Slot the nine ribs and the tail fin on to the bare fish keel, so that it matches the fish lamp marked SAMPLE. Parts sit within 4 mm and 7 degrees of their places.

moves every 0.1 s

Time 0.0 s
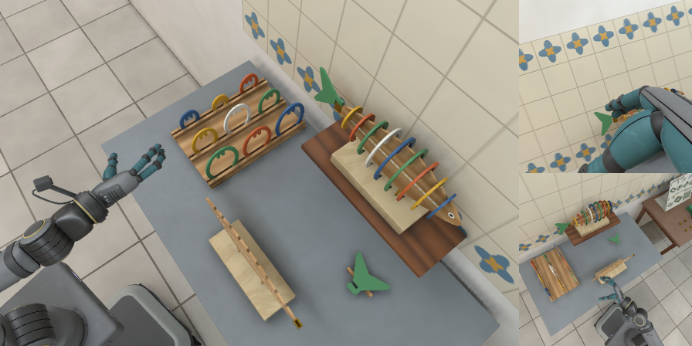C564 R437660337509532594596473500081t513490603i518589604m503590605e344673250

R501500500
R501498500
R501492500e500492500
R501484500e500483500
R502475500e500475501
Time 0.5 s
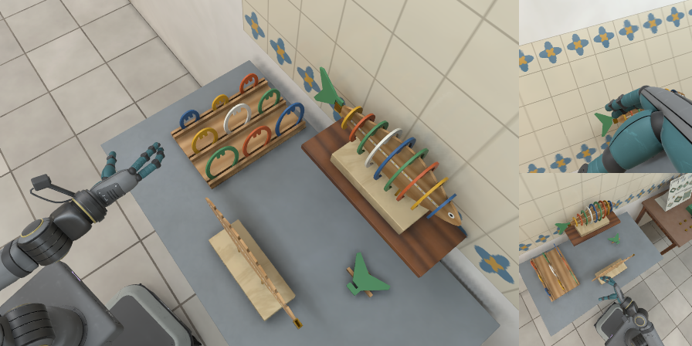C564 R437658337509532594596473500081t513490603i518589604m503590605e344671250

R502468500e500472502
R501466501e500472502
R501469501e500472501
R501471501e500472500
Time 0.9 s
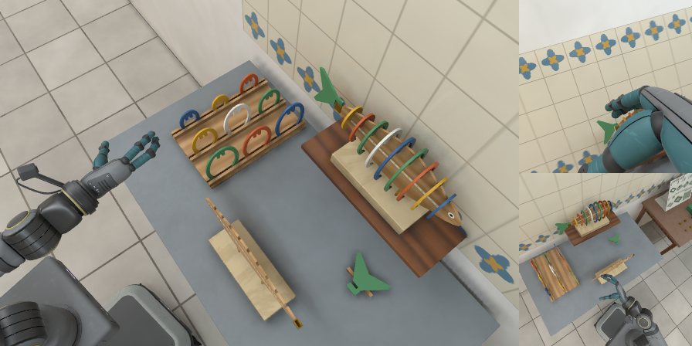C564 R437648337509532594596473500081t513490603i518589604m503590605e344662251

R501472500e500472500
R501473500e500472500
R501473500e500472500
R501475501e500472499
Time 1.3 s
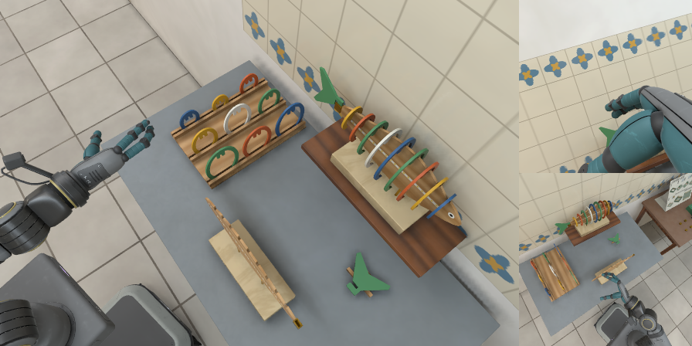C564 R437639337509532594596473500081t513490603i518589604m503590605e344652251

R501481501e500474497
R501489500
hold
hold
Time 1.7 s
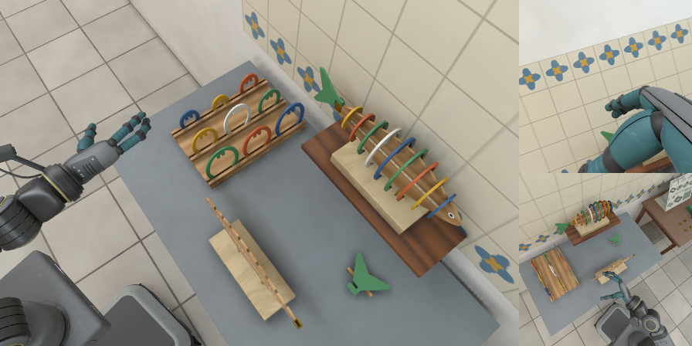C564 R437634337509532594596473500081t513490603i518589604m503590605e344646250

hold
B501501499
B504508495
B509519487
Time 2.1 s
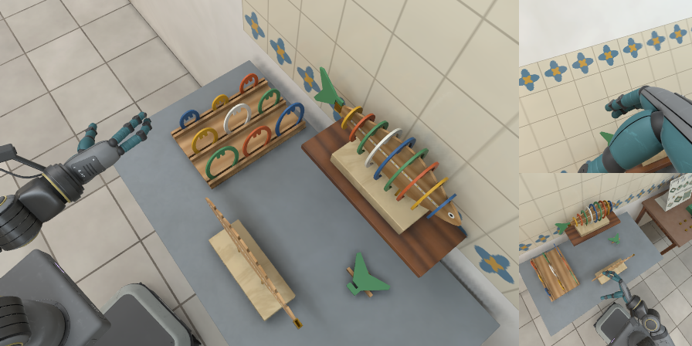C564 R437634337510532594596473499081t513490603i518589604m503590605e344646251

B516532479
B522542472
B526549467
B528552464
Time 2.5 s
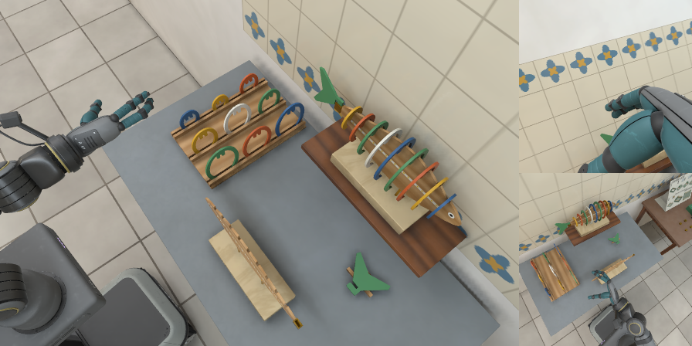C564 R437634350518532593596473491081t513490603i518589604m503590605e338646270

B528553464
B526550467
B522543471
B517534477
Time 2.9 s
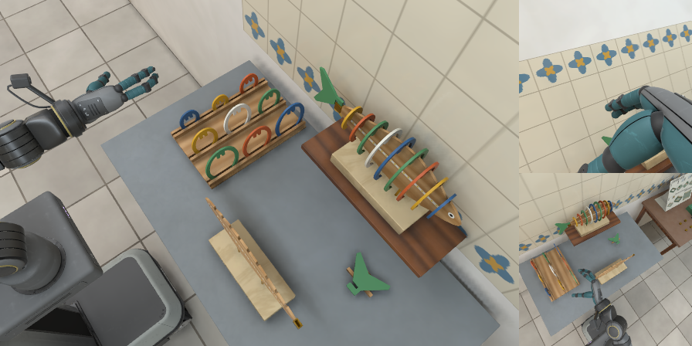C564 R438634364527533591594473482081t513490603i518589604m503590605e331646294

B511522484
B505510493
hold
hold
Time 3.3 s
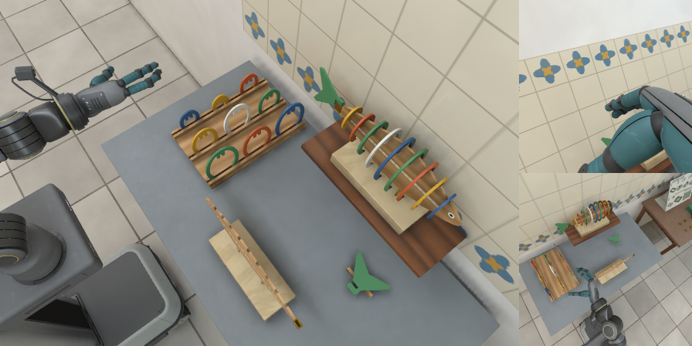C564 R439634365529532590594473480081t513490603i518589604m503590605e330646300

hold
hold
hold
hold
R505502509500501500500t500502501i500498501m500498500
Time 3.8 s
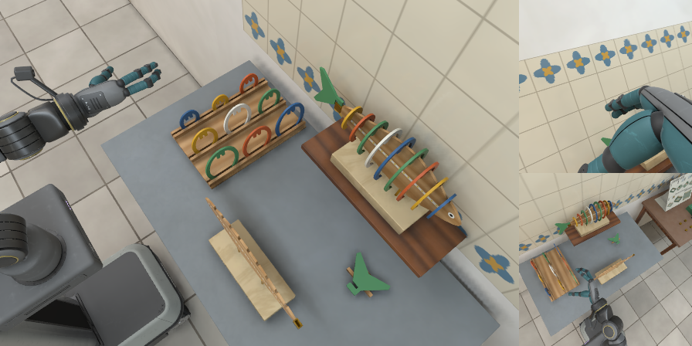C564 R439634366529532590594473480081t513490603i518589604m503590605e330646300

R508505519501501499500t500507501i500493501m500492500
R512515533502503499500t500511501i500489501m500488500
R514524542503504499500t500512500i500488500m500488500
R514535549504505500500t500512500i500489500m500488500
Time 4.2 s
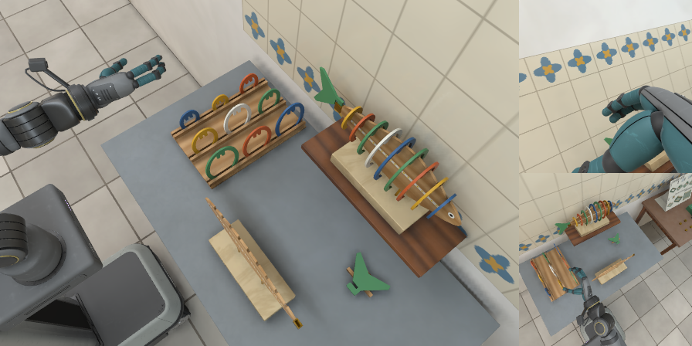C564 R442637374531530590593472477065t513500605i518578606m503578605e334645302

R513542551504505501500t500512500i500489500m500488500
R510548551504506502500t500514500i500488500m500488500
R507551549503507504500t500513500i500489500m500488500
R504555547503508505500t500511500i500489500m500489500
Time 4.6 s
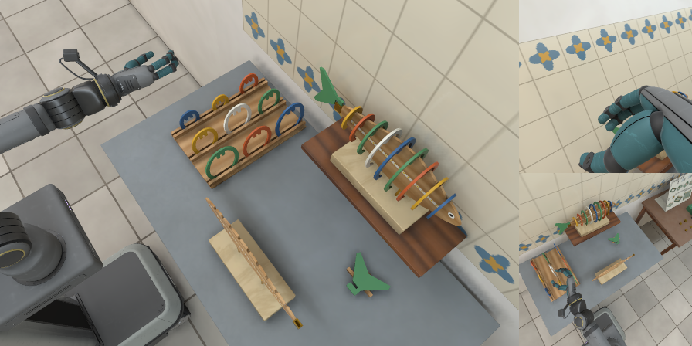C564 R446652391537527589592475470036t513515605i518564606m503564605e346643305

R502557544502509507500t501509499i500493499m500496499
R500559541501510508500t500499500i500498500m500498500
R498560538500510510500t500500499i500499500
R496561534499511511500t501514496i500489497m500494498
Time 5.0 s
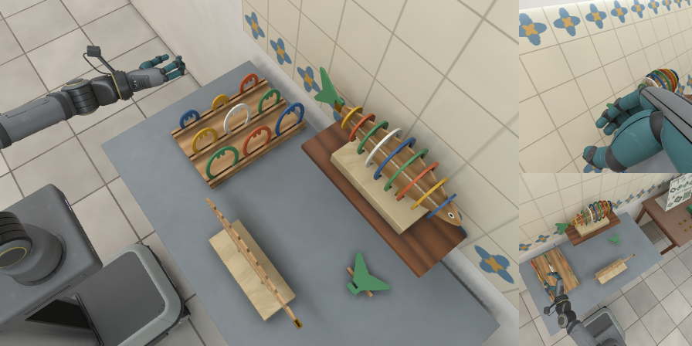C564 R446671405544529585590484459026t513520604i518558605m503559605e356643315

R493562532498512512500t500501500i500499500m500498500
R491564529497512512500t500506499i500495499m500497499
R490565526495513513500t499494502i500505501m500501501
R488565523493513514500
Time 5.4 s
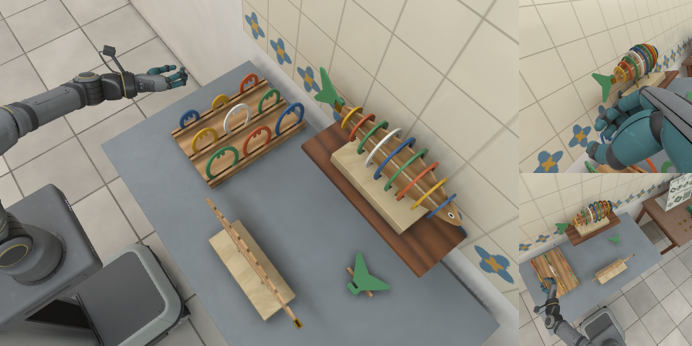C564 R444692415550538578585494448015t513526603i518553604m503555604e365647327

R486565521492513515500i500504501e516522540
R484565518490513515500
R483565516489513515500
R482565512488513515500
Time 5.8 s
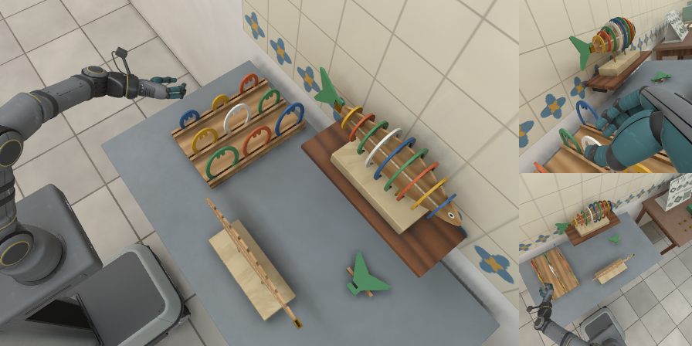C564 R439714421553554565577502436022t512522604i518557605m503556605e370655340

R480565510487512516500
R479565508485512516500
R479563506484511515500
R480560504485510514500
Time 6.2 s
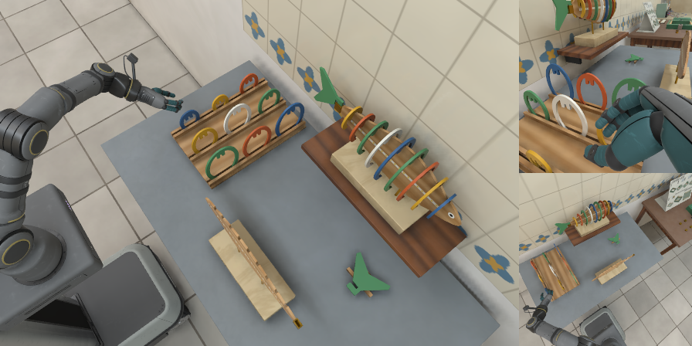C564 R432736423550572548566503425022t512522605i518557605m503556605e374667352

R482555502486508512500
R487545500490506509500
R492534500493504506500
R496520499
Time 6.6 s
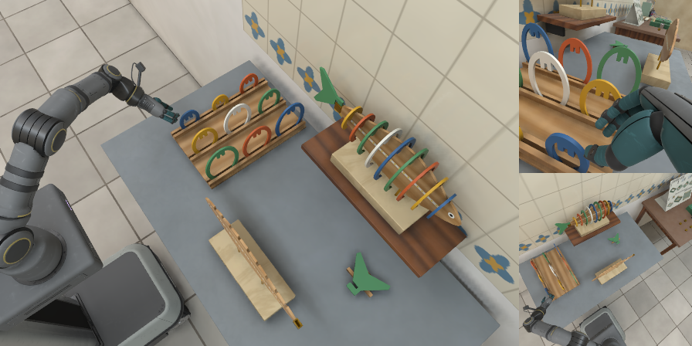C564 R427752424545583534560500420022t512522605i518557605m503556605e376678359

hold
R500503499
hold
hold
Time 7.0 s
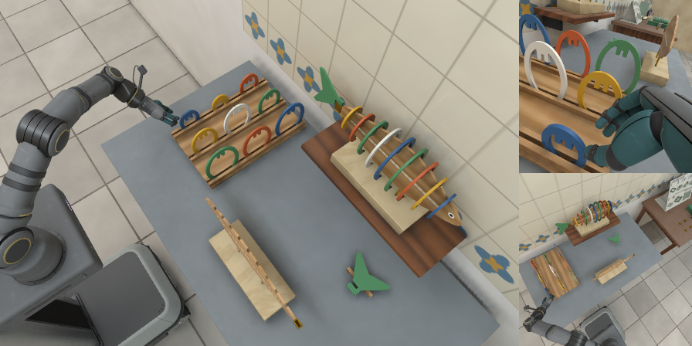C564 R426755424544584532559500419022t512522605i518557605m503556605e376680360

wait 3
R501499499
hold
hold
R505504501t500502500i500499500
R509509503t501506499i500496499m500499500
R513513505t500503500i500498500m500498500
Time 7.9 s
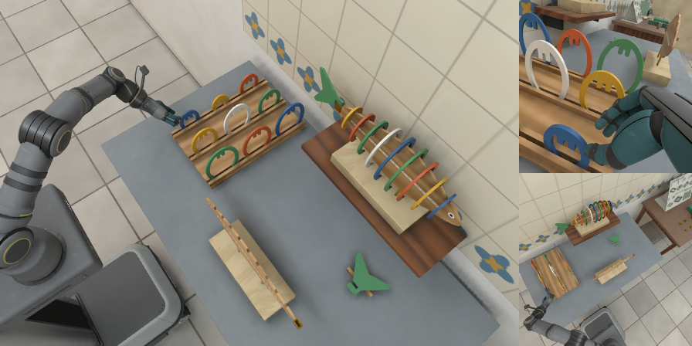C564 R428756424544584532559500419017t513525604i518555605m503556605e377681361

R513514505t500502500m500499500
R512514505t500505499i500497500m500498500
R510513504t500501500i500499500m500499500
R507511503t500504499i500497499m500498500
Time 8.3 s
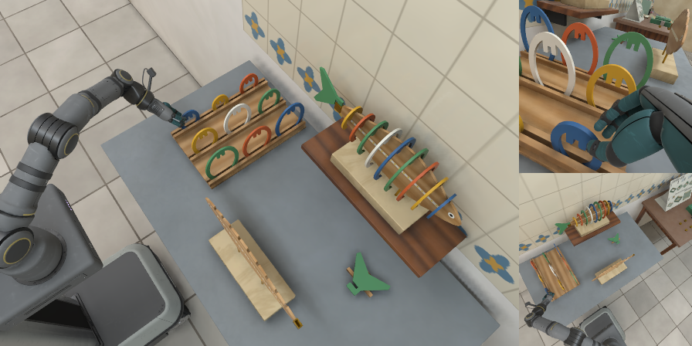C564 R431761426544584532559500419013t513528604i518553605m504554605e378687363

R505507502t500497501i500501500m500499500
Ri500501500
hold
hold
Rt500503500i500498500m500498500
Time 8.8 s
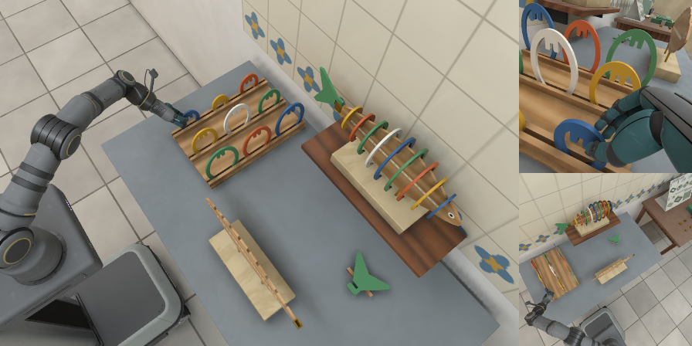C564 R432762427544584532559500420015t513526605i518553605m504553605e378689363

Rt500506500i500496500m500495500
hold
Rt500506500i500496500m500495500
Rt500505500i500496500m500495500
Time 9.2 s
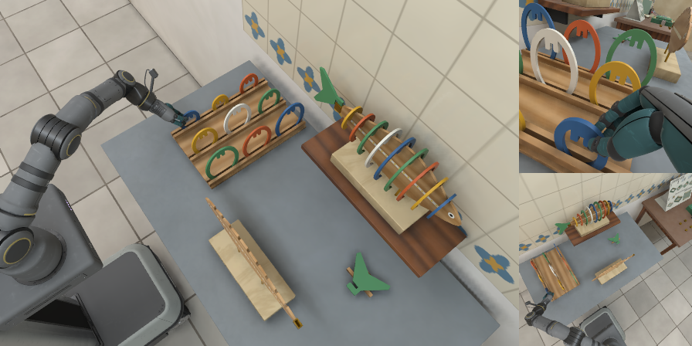C564 R432762427544584532559500420004t513532605i518549605m504548605e378689363

Rt500503500i500496500m500499500
Rt500500499m500501499
Rt500507498i500498499m500498499
Rt500509497i500497499m500496499
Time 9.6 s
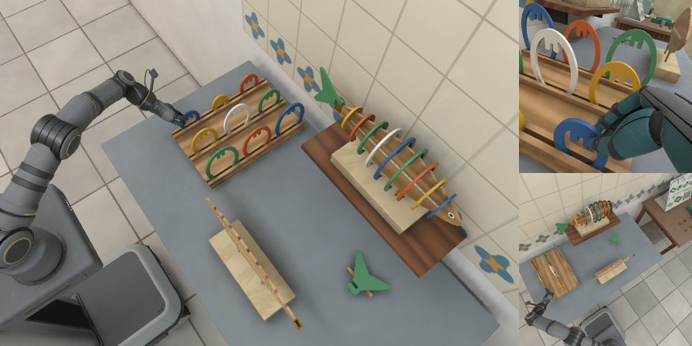C564 R432762427544584532559500420003t513532605i518547605m503548605e378689363

Rm500497499
Ri499497499m500497499
hold
hold
R500490500t501507498
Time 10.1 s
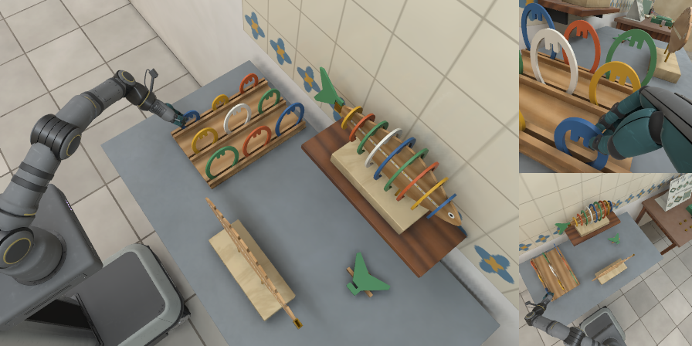C564 R432762427544584532559500420002t513533605i517548605m503548606e378689363

R500479500
R501468499
R502461497
R504452490
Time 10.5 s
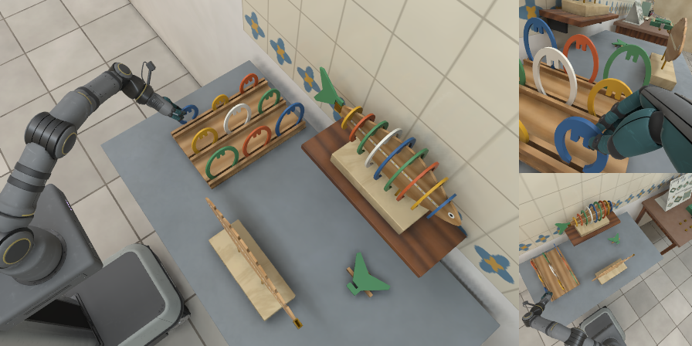C564 R432752426544584532559500420002t513533605i517548606m503547606e378684362

R506445481
R511444468
R515448456
R518455446
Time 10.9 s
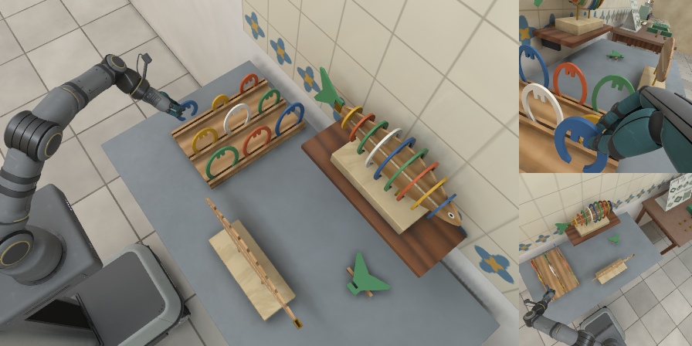C564 R436735416544584533560500420002t513533605i517548606m503547606e378670352

R520461440
R521467436
R522471434
R523475433
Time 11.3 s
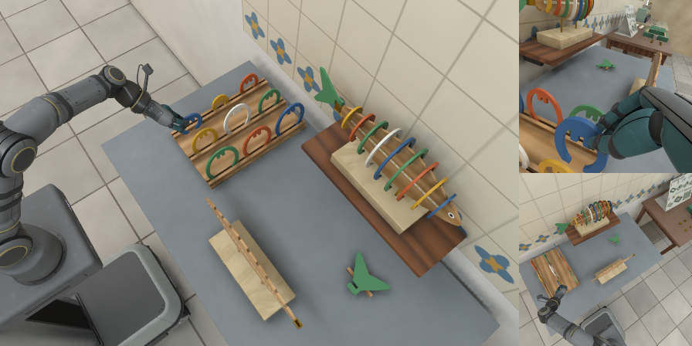C564 R443724396544584533560500420002t513533605i517548606m503547606e376656337

R523478432
R523482431
R523484430
R523485430
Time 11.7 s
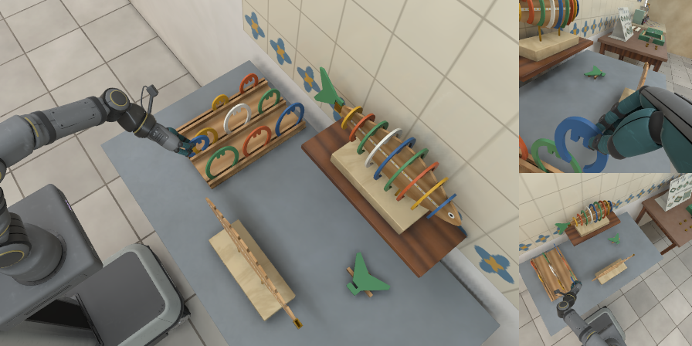C564 R450718373544584533559500420002t513533605i517548606m503547606e369647323

R523487430t499507498i500496498m500497498
R524488430
R523490431
R522491433
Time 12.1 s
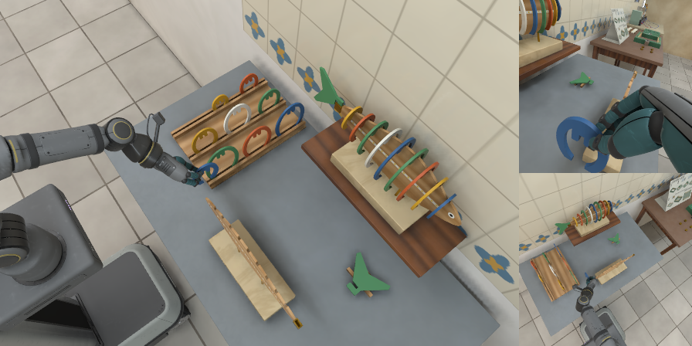C564 R458714350544584533559500420002t513533605i517548605m503547605e362644315

R520493439
R517495450
R513497463
R508498478
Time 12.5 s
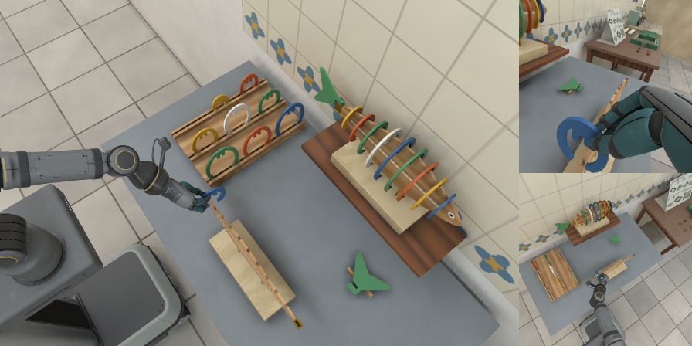C564 R463713335544584533559500420002t513533605i517548605m503547605e359643311

R504499489
hold
hold
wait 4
R501501501
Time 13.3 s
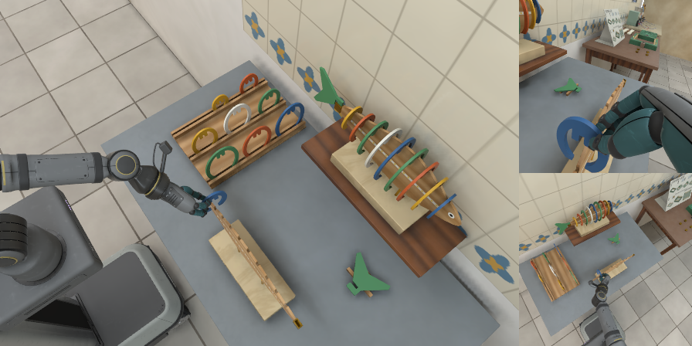C564 R463712333544584532559500419002t513533605i517548605m503547605e359643311

hold
hold
hold
hold
R500505501499496499500
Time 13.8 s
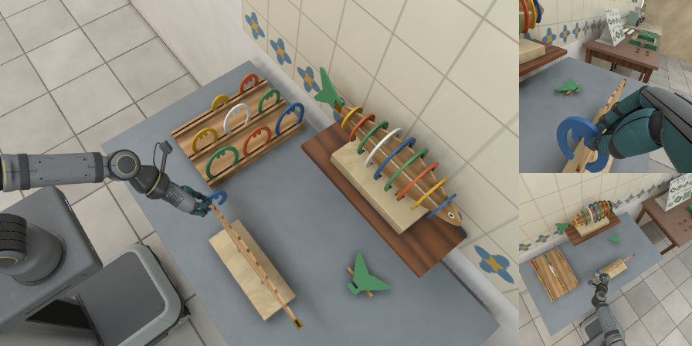C564 R463713333544584532559500420002t513533605i517548605m503547605e359643311

R499512501498492497500
R499524501
R499534501
R500539501500498500500
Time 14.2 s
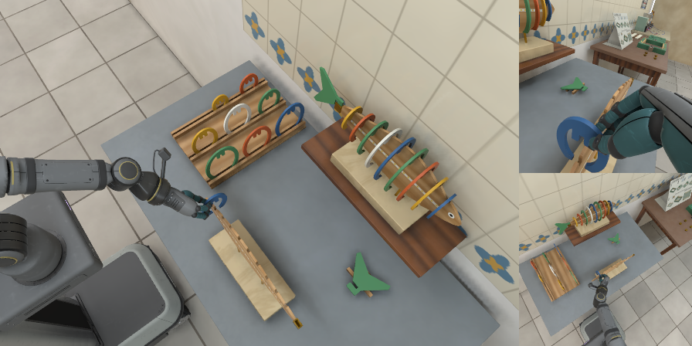C564 R463721334544583534565497424002t513533605i517548605m503547605e361644311

R500537501
R500531500
R500524500
R500520500
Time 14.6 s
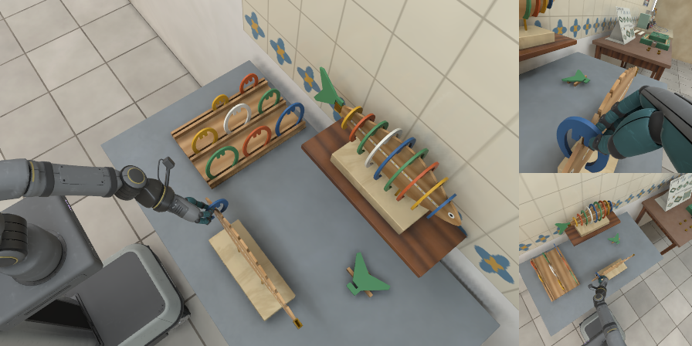C564 R463731334544583534565497424002t513533605i517548605m503547605e367645313

R500516500
R500510500
hold
R501502500
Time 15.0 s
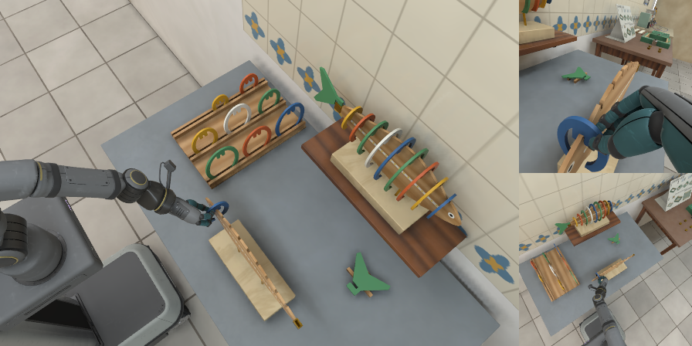C564 R463734334544583534565497424002t513533605i517548605m503547605e369646314

hold
R501500500
hold
R500502500
R501506499500499500500
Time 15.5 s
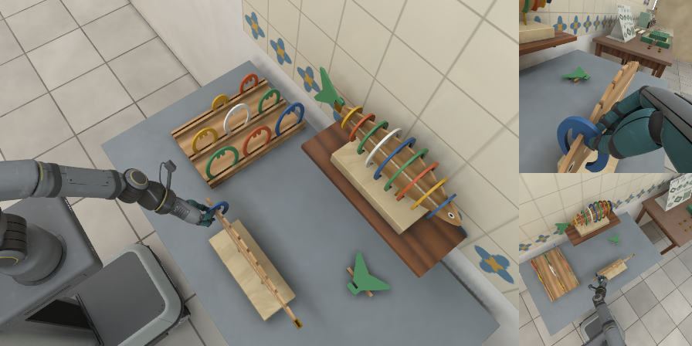C564 R463734334544583534565497424002t513533605i517548605m503547605e369646314

R501508499500499501500
hold
Rt500503499i500498500m500498500
Rt500501500i500500501m500499500
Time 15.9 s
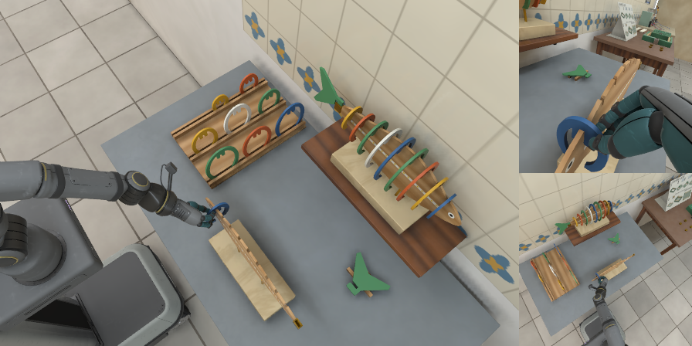C564 R463736334543584535566498425002t513533605i517548605m503547605e371646314

Rt500499500i500501500m500501500
Rt500498500i500502500m500502500
Ri500503499m500503499
Rt500497500i500503500m500503500
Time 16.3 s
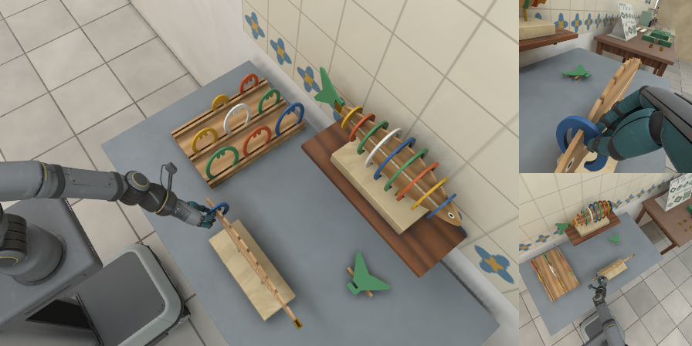C564 R463736334543584535566498425006t513531605i517550605m503549605e371646314

Rt500495500i500503500m500503500
Ri500501500
hold
Rt500499499
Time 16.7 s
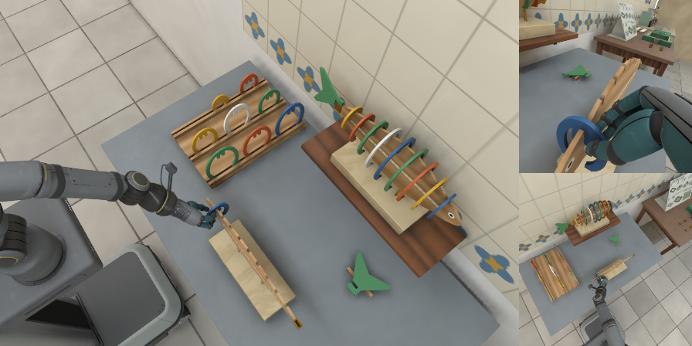C564 R463736334543584535566498425013t512526605i517552605m503552605e371646314

Rm501500500
hold
hold
hold
R500491499
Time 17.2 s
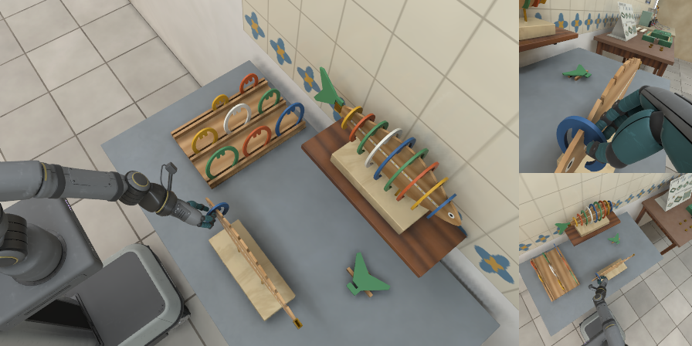C564 R463736334543584535566498425013t513526604i517552605m504552605e371646314

R498482500
R496475505
R493476515t500497500i500504500m500504500
R489487532501501500500t500496500m500505500
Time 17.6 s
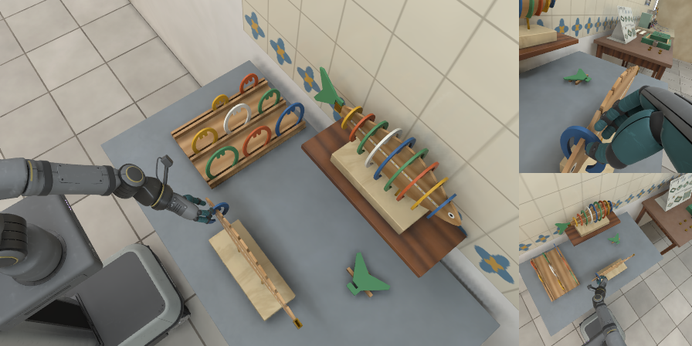C564 R461729336543583535566498425017t512525604i517554605m504554605e366645313

R486499548
R483509559500502500500
R483515564500502501500
R483518565500502501500
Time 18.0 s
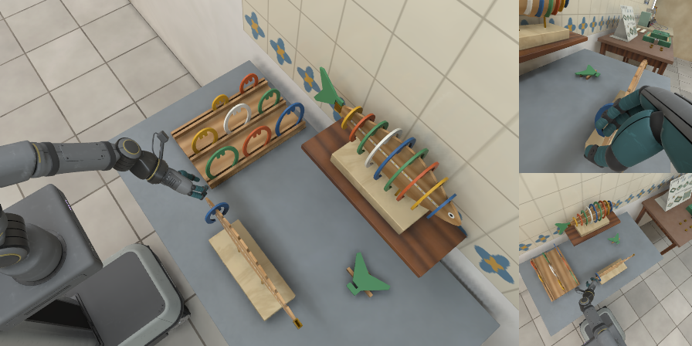C564 R456732355543584534564498423022t512522604i517556605m504557605e368646317

R483520565501502501500
R483521565501502501500
R483522564501503500500
R483522564
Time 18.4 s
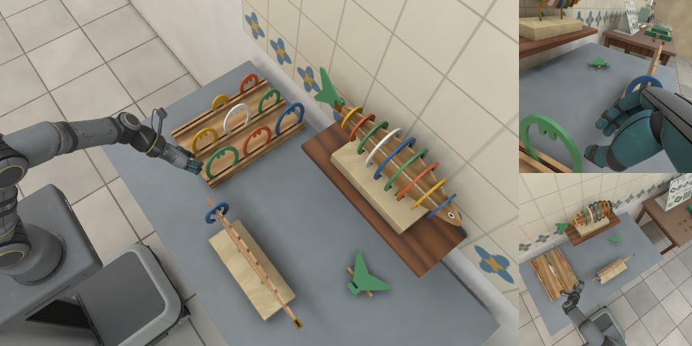C564 R451739376544584533562499421022t512522604i517556605m504557605e376652328

R483522563501502500500
R484521559501502501500
R486519553
R489516542
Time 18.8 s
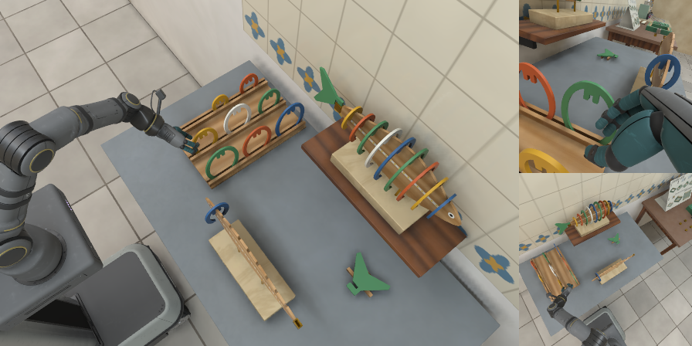C564 R446745395544584533560500420022t512522604i517556605m504557605e382661340

R492512532500501500500
R495507519
hold
hold
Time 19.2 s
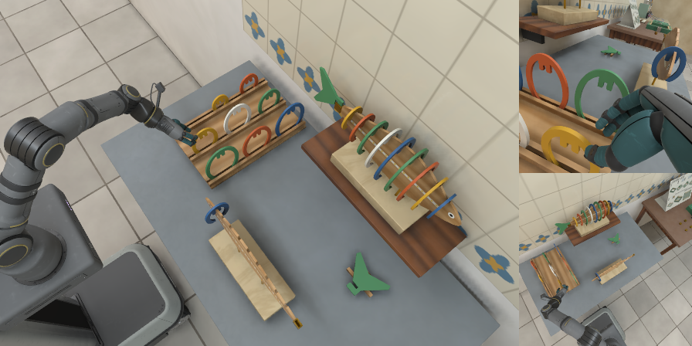C564 R444748402544584532559500419022t512522604i517556605m504557605e383666346

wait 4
R501499498
hold
hold
hold
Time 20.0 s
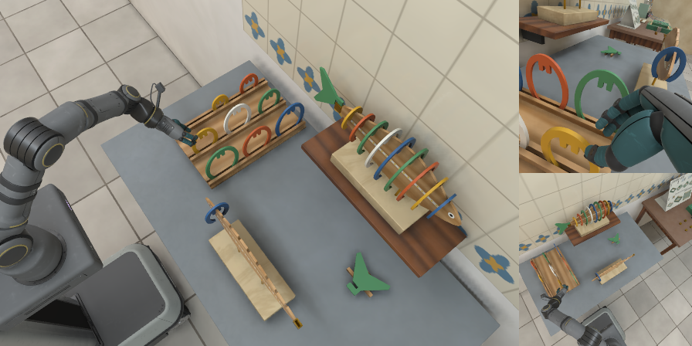C564 R444748401544584532559500420022t512522604i517556605m504557605e383666345

hold
R503506502t500501500
R506511504t501505499i500498499m500499499
R508515505t500502500i500499500m500498500
R508515505t500501500m500499500
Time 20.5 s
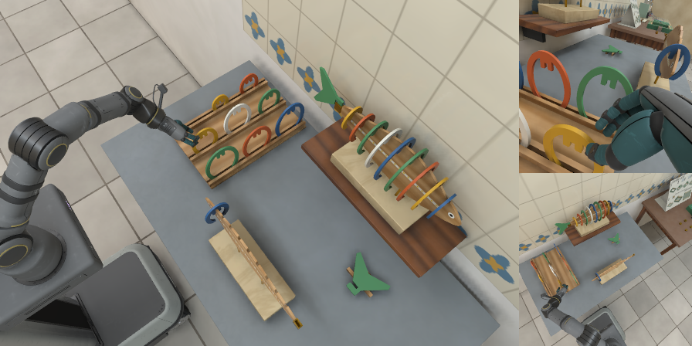C564 R445750402544584532559499419018t513525604i517555605m504556605e384668347

R506511504t500504499i500498500m500499500
R504507503t500500501i500499500m500499500
Rt500500501
Rt500503500i500498500m500498500
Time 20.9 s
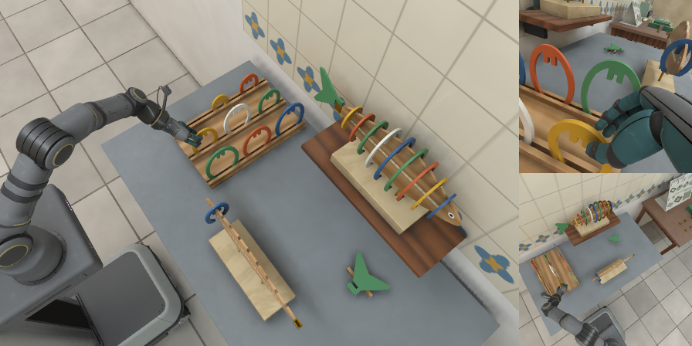C564 R447754404544584532559500419016t513526604i517554605m504555605e385671348

Rt500501500i500501500m499500500
Rt500505499i500498500m500499500
Rt500501500i500499500m500499500
Rt500504500i500496500m500496500
Ri500496500m500496500
Rt500503500m500496500
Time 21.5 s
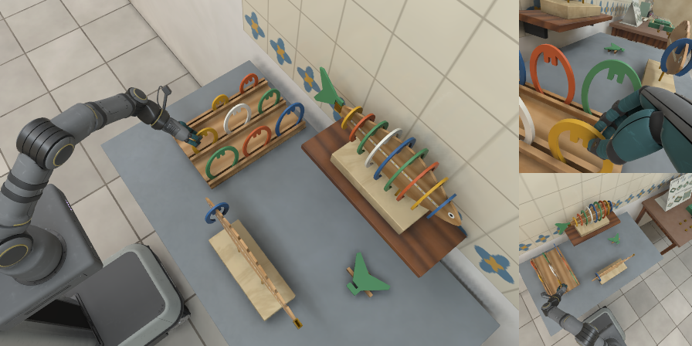C564 R447754404544584532559500420008t513530604i517550605m503551605e385671349

Rt500504500i500496500m500496500
Ri500496500m500496500
Rt500499500i500496500m500495500
Rt500503499i500499500m500500499
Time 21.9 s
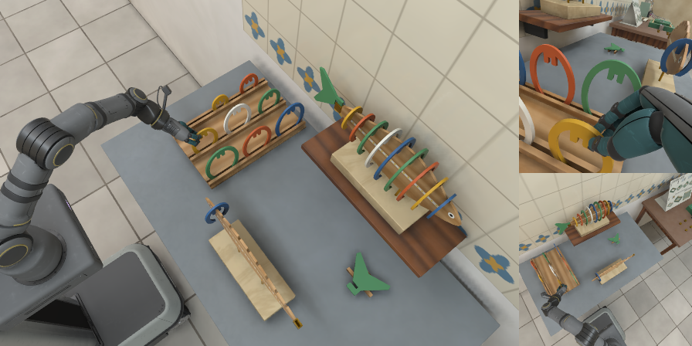C564 R447754404544584532559500420004t513531605i517547606m503547606e385671349

Rt501507497i500498498m500500499
hold
Rt500507498i500497499m500498500
Ri500496499m500497499
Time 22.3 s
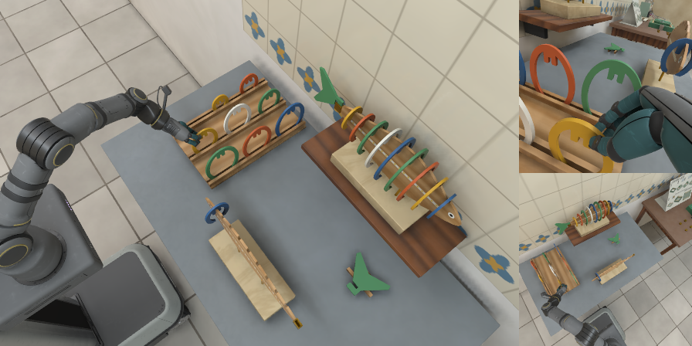C564 R447754404544584532559500420003t513533604i518548605m503548605e385671349

hold
hold
R501491499
R501481499
R501471499
